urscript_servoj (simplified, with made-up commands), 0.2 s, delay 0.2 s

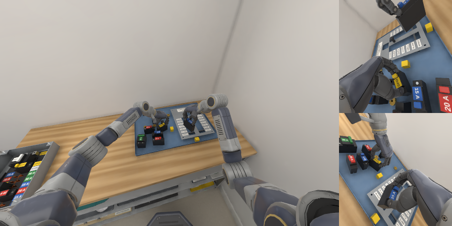R joints 18 43 -24 85 33 -90 -20, 580 -151 171, 0 0 -100, 82 57 0, 38, tips 15 20 124, 24 73 126, 6 73 125, -10 43 56, -22 41 51. L joints 11 63 -66 44 77 -55 -39, 644 19 69, 0 0 -100, -52 86 0, 42, tips 15 -16 125, 24 -73 126, 7 -74 126, -10 -41 66, -21 -39 59. Torso joints 657. Base. Head -3 43. Camera 118 -5 673, 73 -4 -68, -5 -100 0
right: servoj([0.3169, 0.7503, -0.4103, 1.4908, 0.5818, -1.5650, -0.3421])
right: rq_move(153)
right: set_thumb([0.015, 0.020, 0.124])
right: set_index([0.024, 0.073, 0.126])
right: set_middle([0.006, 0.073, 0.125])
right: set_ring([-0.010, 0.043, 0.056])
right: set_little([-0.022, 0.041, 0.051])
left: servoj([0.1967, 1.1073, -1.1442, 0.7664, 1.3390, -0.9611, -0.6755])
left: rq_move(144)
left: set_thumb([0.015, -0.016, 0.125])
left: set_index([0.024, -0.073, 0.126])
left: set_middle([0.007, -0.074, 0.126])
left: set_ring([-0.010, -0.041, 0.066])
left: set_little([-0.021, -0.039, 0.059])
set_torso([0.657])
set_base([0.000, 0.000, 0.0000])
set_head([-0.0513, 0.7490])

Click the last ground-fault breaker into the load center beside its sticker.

right: servoj([0.3168, 0.7510, -0.4103, 1.4914, 0.5820, -1.5660, -0.3415])
right: rq_move(193)
right: set_thumb([0.017, 0.044, 0.118])
right: set_index([0.022, 0.060, 0.123])
right: set_middle([0.006, 0.062, 0.121])
right: set_little([-0.021, 0.041, 0.051])
left: servoj([0.2009, 1.1121, -1.1429, 0.7746, 1.3370, -0.9705, -0.6689])
left: rq_move(195)
left: set_thumb([0.020, -0.067, 0.104])
left: set_index([0.021, -0.047, 0.117])
left: set_middle([0.005, -0.049, 0.115])
left: set_ring([-0.010, -0.041, 0.062])
left: set_little([-0.021, -0.039, 0.057])
